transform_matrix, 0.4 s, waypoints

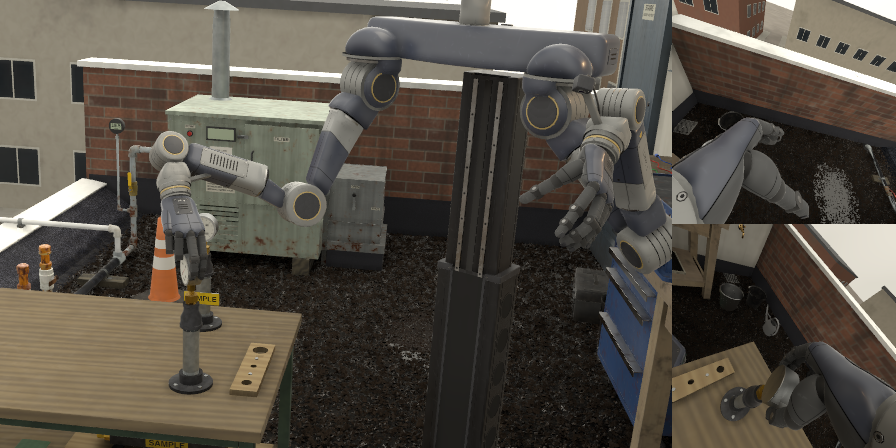R 501 -327 256, 0 0 -100, 48 88 0, 61, tips 15 9 124, 24 86 126, 6 85 126, -10 40 67, -22 40 59. L 423 345 488, 50 -56 -66, -60 -78 20, 96, tips 15 12 123, 21 -106 124, 4 -106 125, -13 -107 122, -28 -104 102. Base. Camera 1568 770 803, -78 -55 -28, -59 81 5
right matrix: -0.876 0.483 0.000 0.501 0.483 0.876 0.002 -0.327 0.001 0.002 -1.000 0.256; gripper: 0.061; thumb: 0.015 0.009 0.124; index: 0.024 0.086 0.126; middle: 0.006 0.085 0.126; ring: -0.010 0.040 0.067; little: -0.022 0.040 0.059
left matrix: 0.623 -0.598 0.504 0.423 -0.296 -0.777 -0.556 0.345 0.724 0.197 -0.661 0.488; gripper: 0.096; thumb: 0.015 0.012 0.123; index: 0.021 -0.106 0.124; middle: 0.004 -0.106 0.125; ring: -0.013 -0.107 0.122; little: -0.028 -0.104 0.102
base: 0.000 0.000 0.000

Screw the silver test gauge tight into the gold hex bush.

right matrix: -0.193 0.981 -0.002 0.499 0.981 0.193 0.001 -0.327 0.001 -0.002 -1.000 0.256; gripper: 0.042; thumb: 0.017 0.044 0.117; index: 0.023 0.069 0.124; middle: 0.006 0.068 0.122; ring: -0.010 0.040 0.062; little: -0.021 0.040 0.056
left matrix: 0.623 -0.598 0.504 0.422 -0.295 -0.777 -0.556 0.344 0.725 0.198 -0.660 0.488
